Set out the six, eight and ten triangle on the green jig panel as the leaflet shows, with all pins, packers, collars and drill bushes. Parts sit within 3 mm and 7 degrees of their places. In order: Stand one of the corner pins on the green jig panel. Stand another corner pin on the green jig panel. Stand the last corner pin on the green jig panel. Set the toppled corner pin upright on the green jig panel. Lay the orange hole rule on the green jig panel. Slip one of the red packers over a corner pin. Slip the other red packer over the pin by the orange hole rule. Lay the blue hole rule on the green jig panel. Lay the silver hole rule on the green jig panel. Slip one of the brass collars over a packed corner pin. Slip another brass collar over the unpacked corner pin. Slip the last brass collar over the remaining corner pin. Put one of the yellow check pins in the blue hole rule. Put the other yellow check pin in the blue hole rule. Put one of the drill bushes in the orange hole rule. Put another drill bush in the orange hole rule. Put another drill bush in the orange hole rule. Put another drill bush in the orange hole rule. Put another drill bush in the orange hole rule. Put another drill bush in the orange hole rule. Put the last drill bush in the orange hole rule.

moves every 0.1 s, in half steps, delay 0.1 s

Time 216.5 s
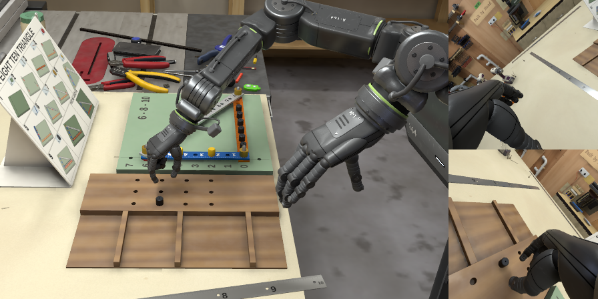C532 R473691512501600501411501455017t512518604i513560606m505537562r492533556l482533550e541621579 L535613400500600500599500517080t513510603i518411604m503410605r489410602l476412586e624592376

R493536485
R499520498
R501506504498502501500
hold
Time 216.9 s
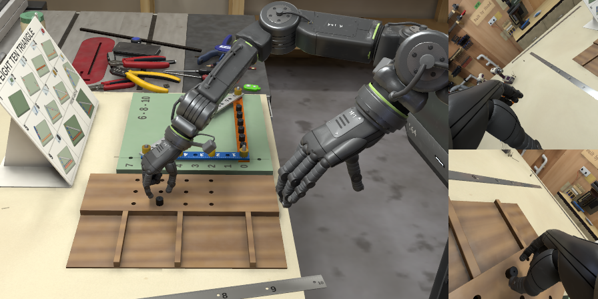C532 R471697509500600500411501455017t513518604i513560606m505537562r492533556l482533550e538625573 L535613401500600500599500517080t513510603i518411604m503410605r489410602l476412586e624592376

hold
R501500502
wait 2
R501510502
R501522502501500502500
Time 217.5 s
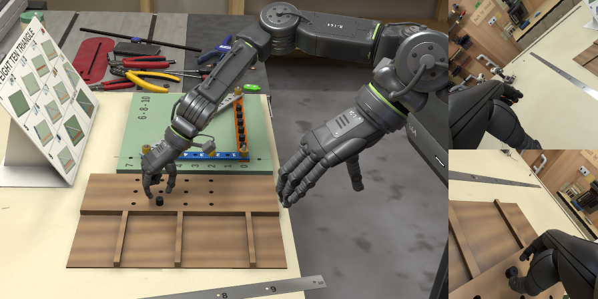C532 R471697509500600500410500456017t513518604i513560606m505537562r492533556l482533550e538626573 L535613401500600500599500517080t513510603i518411604m503410605r489410602l476412586e624592376

R501530502
R503530503t500503500i500495500
R503520503500500500500t500505500i500493500
Rt500505500i500493500
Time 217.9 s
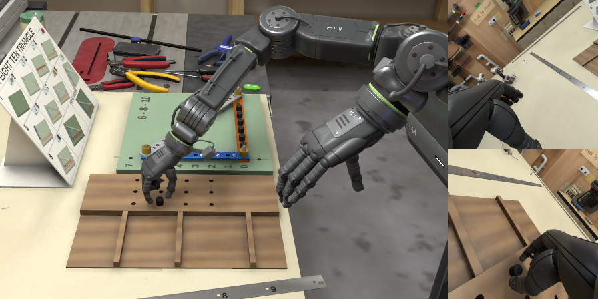C532 R471702509500600500410500456017t513519604i513559606m505537562r492533556l482533550e538628572 L535613401500600500599500517080t513510603i518411604m503410605r489410602l476412586e624592376

R503502501t500505500i500493499
Rt500504500i500493500
Rt500504500i501494500
Rt500502499i500497499
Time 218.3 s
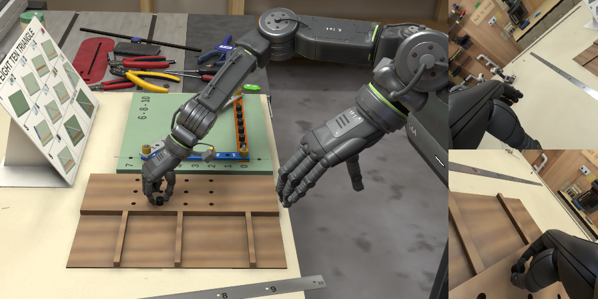C532 R471703509500600500410500456007t513524605i513552606m505537562r492533556l482533550e538629572 L535613401500600500599500517080t513510603i518411604m503410605r489410602l476412586e624592376

Rt501507498i501493497m500500499r500501498l500500499
R503496501t501511496i502489495m500500497r500500497l500500498
R503482501t501512496i502488495l501500498e500488500
R504464505500498500500t501512497i502488496m500500497r500500498l501500498e501478504
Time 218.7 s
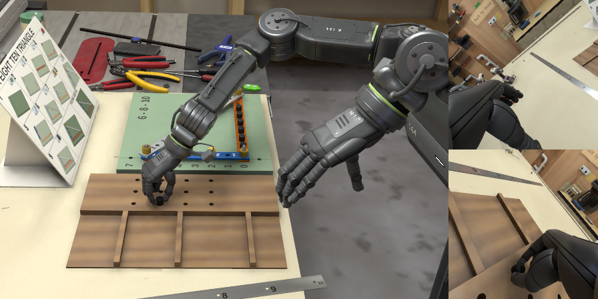C532 R471703509500600500410500456006t513525604i513550605m505537561r492534554l482533549e538629572 L535613401500600500599500517080t513510603i518411604m503410605r489410602l476412586e624592376

R509444516500496500500t501512497m500500497r500500498l501500498e506468519
R514432531500494500500r500500498l500500498e514462535
R524434555500490500500m500500497r500500498l500500498
R533444575500488500500
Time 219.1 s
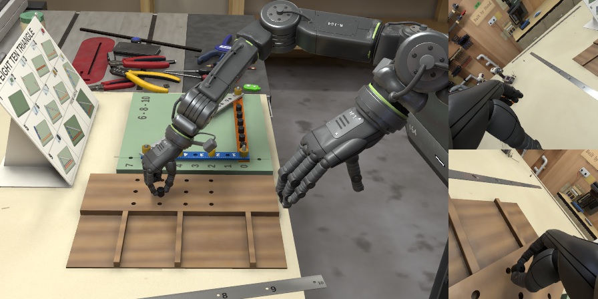C532 R472696511500600500411500454005t513526604i513550605m505537557r492534552l483533547e539624575 L535613400500600500599500517080t513510603i518411604m503410605r489410602l476412586e624592376

R541460600500486500500m500500498r500500498l500500498
R549476617500486500500m500500498r500500498
R552488626499484498500e572500605
R555496629499484498500e576504597
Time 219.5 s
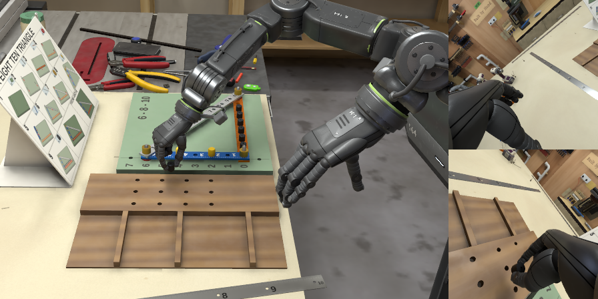C532 R477688525499600500415500448005t513526604i513550605m505537555r492533549l482533545e546620589 L535613401500600500599500517080t513510603i518411604m503410605r489410602l476412586e624592376

R556498631499484498500m500501498r499501499l500501499
R556500631500486500500
R556498631500486500500
R556498631500484500500
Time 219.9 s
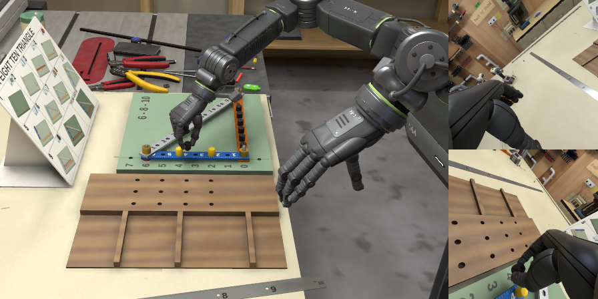C532 R486688546500600500419500441006t513526604i513550605m505538553r492534548l482534544e560622606 L535613401500600500599500517080t513510603i518411604m503410605r489410602l476412586e624592376

R556500631501484497500r500501499l500501499
R556500631502484499500
R556500631502486499500
R556500633500486500500
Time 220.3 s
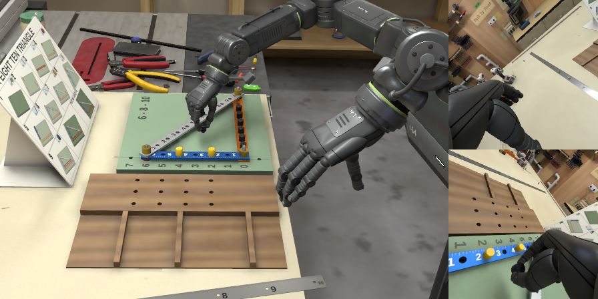C532 R494688564500600500424500435006t513526604i513550605m505538552r491535547l482535543e575626617 L535613401500600500599500517080t513510603i518411604m503410605r489410602l476412586e624592376

R556500633499484498500
R556498631499484498500
R555498629500484500500
R553498630500486500500
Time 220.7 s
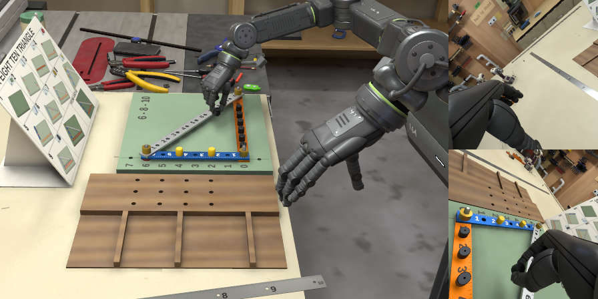C532 R503688589500600500431500428006t513526604i513550605m505538552r492535547l482535543e589629622 L535613401500600500599500517080t513510603i518411604m503410605r489410602l476412586e624592376

R555500629502486499500
R554504627502486499500
R549516617502486499500
R542532598502488499500
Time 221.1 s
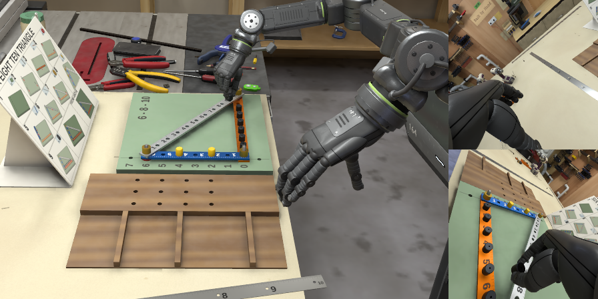C532 R511688607499600500436499423006t513526604i513550605m505538552r492535547l482535543e597631624 L535613401500600500599500517080t513510603i518411604m503410605r489410602l476412586e624592377

R529544568
R517546539502494499500
R507532516
R506516504
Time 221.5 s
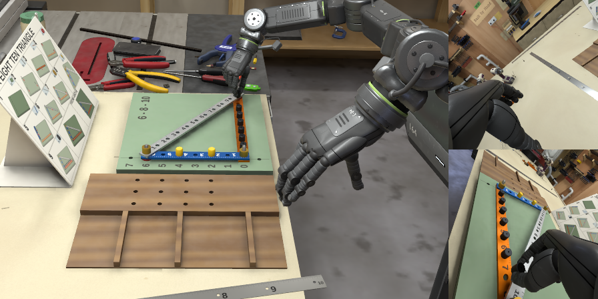C532 R517694623499600500441500419006t513526604i513550605m505538552r492535547l482535543e597631624 L535613401500600500599500517080t513510603i518411604m503410605r489410602l476412586e624592377

R504504501500500500500
hold
hold
hold
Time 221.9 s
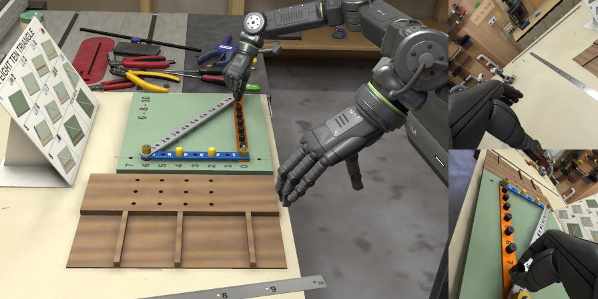C532 R518696624500600500442500419006t513526604i513550605m505538552r492535547l482535543e596631624 L535613401500600500599500517080t513510603i518411604m503410605r489410602l476412586e624592377

R501500497
hold
R503504495
R503506497
R503508497
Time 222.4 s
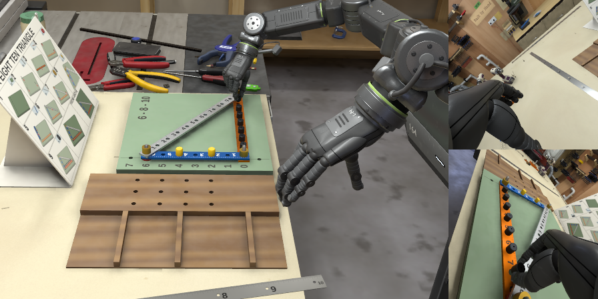C532 R518697624500600500442500419006t513526604i513550605m505538552r492535547l482535543e596631624 L534613401500600500599500517080t513510603i518411604m503410605r489410602l476412586e624592377

R502510499
R502510499
R502512499
hold
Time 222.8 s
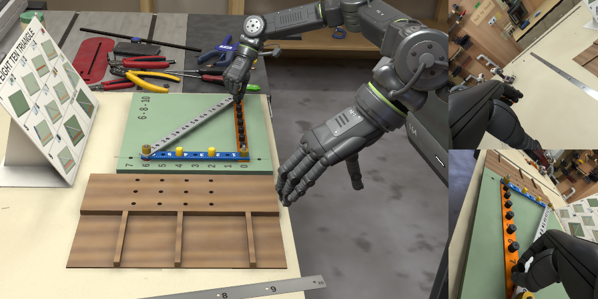C532 R518699624500600500442500419006t513526604i513550605m505538552r492535547l482535543e596631624 L535613401500600500599500517080t513510603i518411604m503410605r489410602l476412586e624592377

hold
R502500499
hold
hold
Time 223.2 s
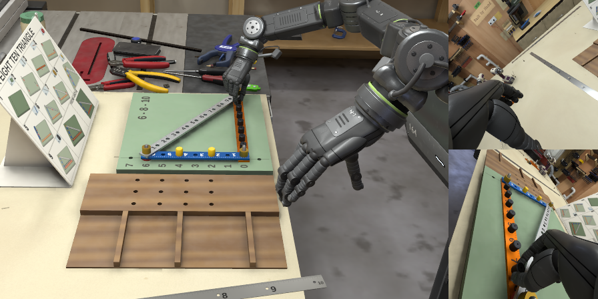C532 R518700624500600500442500419006t513526604i513550605m505538552r492535547l482535543e595631624 L535613401500600500599500517080t513510603i518411604m503410605r489410602l476412586e624592377

Rt501506498i501494498
Rt500499500i500499500
Ri500501500
Rt500499500i500502500
Rt500498500i500502500
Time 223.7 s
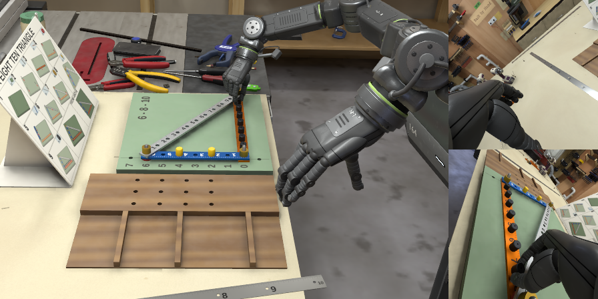C532 R518700624500600500442500419008t513524604i513551606m505538552r492535547l482535543e595631624 L535613401500600500599500517080t513510603i518411604m503410605r489410602l476412586e624592377

R502496499t500497500i499503500
R502480499t500495500i499507500m500499504r500499503l500499503
R503458497t500497500m500499503
R504432494500504500500t500499500m500499506r500499506l501498505
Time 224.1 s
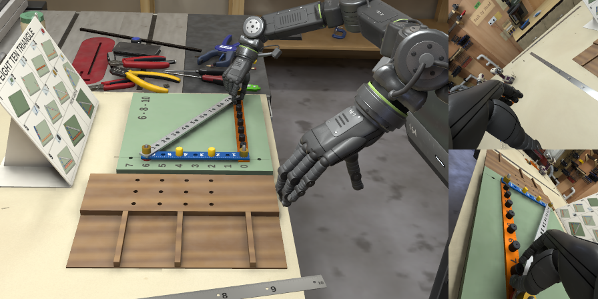C532 R518699624500600500442500419014t512520604i512556606m505537554r492534548l482534544e596631624 L534613401500600500599500517080t513510603i518411604m503410605r489410602l476412586e624592377

R505414490500508500500m500500503l500500503
R505406482500516500500t500494500i500506500
R506404473500526500500t500489500i500511500m500500502r500500502l500500501
R509406463500534500500t500488500i500512500r500500502l500500501
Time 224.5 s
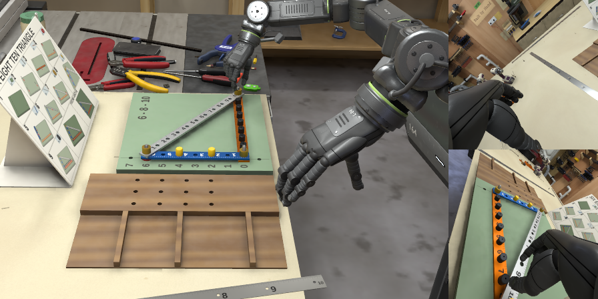C532 R518685622500600500437500422020t512517604i512562606m505537558r492534553l481534548e601631624 L535613401500600500599500517080t513510603i518411604m503410605r489410602l476412586e624592377

R510410455500540500500m500500504
R512414448500542500500l500500501
R513418443500540500500e538504500
R512430448498532501500l501499501e525506500
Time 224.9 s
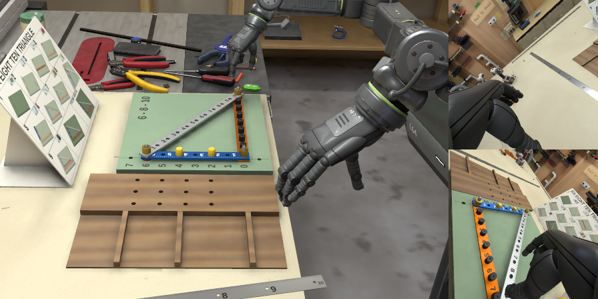C532 R519671615500600501422500438035t512507604i512572606m505537562r492534555l481534549e609630625 L535613401500600500599500517080t513510603i518411604m503410605r489410602l476412586e624592377

R511444456498522501500
R508464472
hold
hold
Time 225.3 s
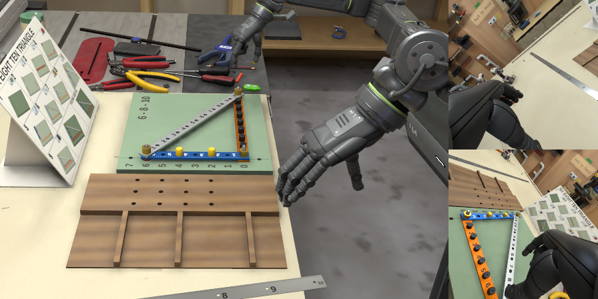C532 R521662608500600501415500448035t512507604i512572606m505537562r492534555l482533550e612631625 L535613401500600500599500517080t513510603i518411604m503410605r489410602l476412586e624592377

hold
hold
hold
hold
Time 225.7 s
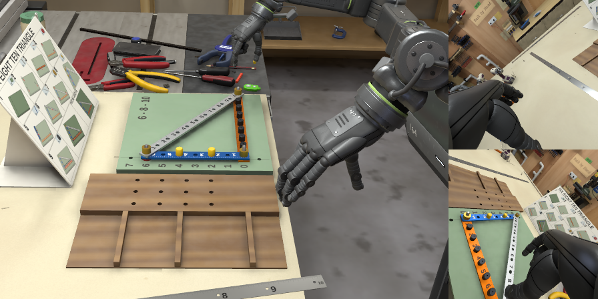C532 R521662608500600500415500448035t512507604i512572606m505537562r492534555l482533550e612631625 L535613401500600500599500517080t513510603i518411604m503410605r489410602l476412586e624592377

hold
hold
hold
hold
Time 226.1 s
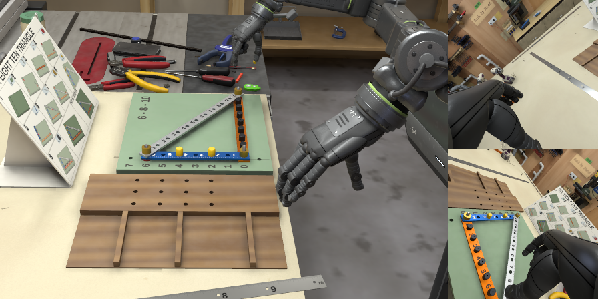C532 R521662608500600500415500448035t512507604i512572606m505537562r492534555l482533550e612631625 L535613401500600500599500517080t513510603i518411604m503410605r489410602l476412586e624592377

done
